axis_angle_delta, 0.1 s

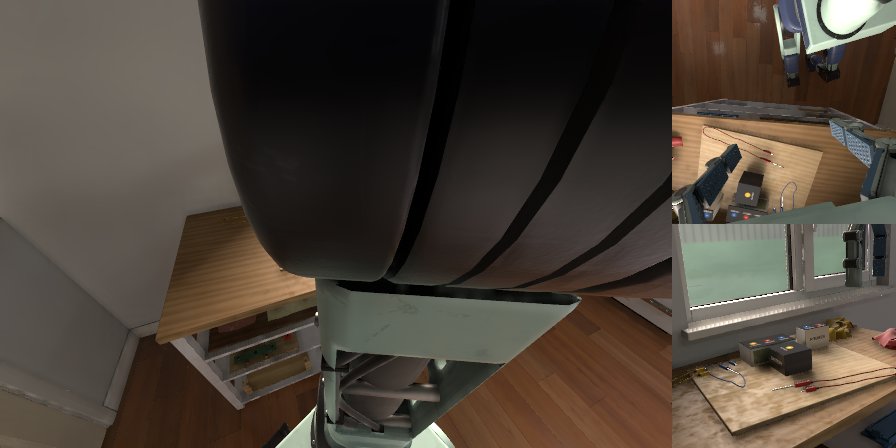R 265 -235 329, 0 0 -100, 0 100 0, 138. Base. Camera -14 79 639, 60 -51 -62, -65 -76 0

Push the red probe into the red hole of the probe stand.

stay
